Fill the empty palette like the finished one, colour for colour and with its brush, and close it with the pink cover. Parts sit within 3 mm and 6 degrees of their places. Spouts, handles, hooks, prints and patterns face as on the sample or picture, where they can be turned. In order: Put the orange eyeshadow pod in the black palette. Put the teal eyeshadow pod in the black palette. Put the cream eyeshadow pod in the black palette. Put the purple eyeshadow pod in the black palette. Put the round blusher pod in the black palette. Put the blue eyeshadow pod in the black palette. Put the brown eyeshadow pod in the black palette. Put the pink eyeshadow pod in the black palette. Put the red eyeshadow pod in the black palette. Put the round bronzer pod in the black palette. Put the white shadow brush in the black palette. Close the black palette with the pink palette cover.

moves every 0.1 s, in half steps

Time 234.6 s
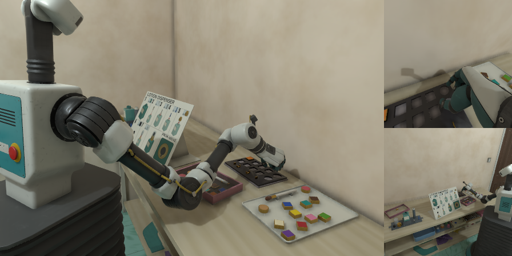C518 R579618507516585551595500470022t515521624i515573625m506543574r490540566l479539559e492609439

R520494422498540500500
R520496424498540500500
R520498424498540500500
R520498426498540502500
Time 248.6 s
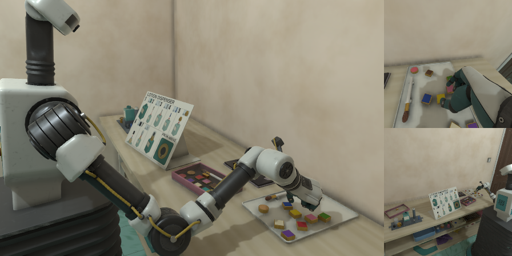C518 R583616443505586550600500491020t515522624i515572626m506543574r490540566l479539559e486609397

hold
hold
hold
R485496492500502500500t500499500i500501500
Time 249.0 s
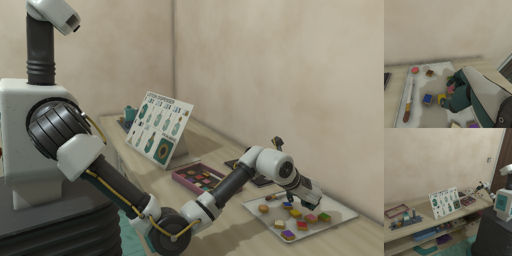C518 R583616444505586550600500491020t515522624i515572626m506543574r490540566l479539559e486609397

R470498484500504500500
R449502471498510500500
R434506461498514500500t500499500
R431512459498514502500
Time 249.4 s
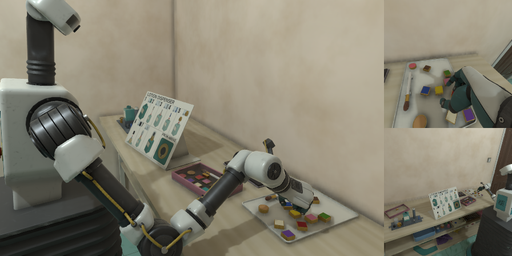C518 R574617438508587549599499484021t515522624i515573626m506543574r490540566l479539559e480614390

R438518464498512502500
R459522476498508500500
R477524489500504500500
R492514497
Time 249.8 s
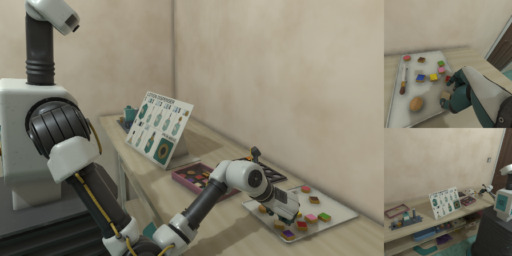C518 R566622433511587548598499478022t515521624i515573626m506543574r490540566l479539559e472618382

R496504499
hold
hold
hold
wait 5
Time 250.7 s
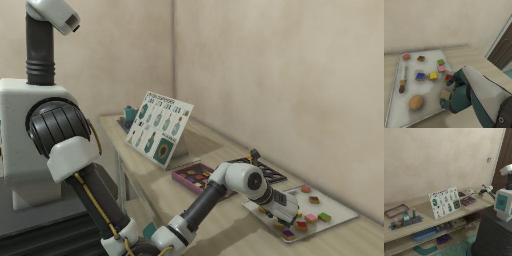C518 R566623433511587548598500478022t515521624i515573626m506543574r490540566l479539559e472618381

R498506500
R498518500500502500500
R498526500
R498522500
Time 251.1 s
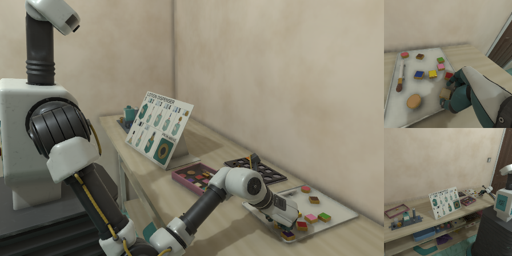C518 R566627432511587548597500478022t515521624i515573626m506543574r490540566l479539559e470619382

R498512500
hold
hold
Rt500505500i500494500
hold
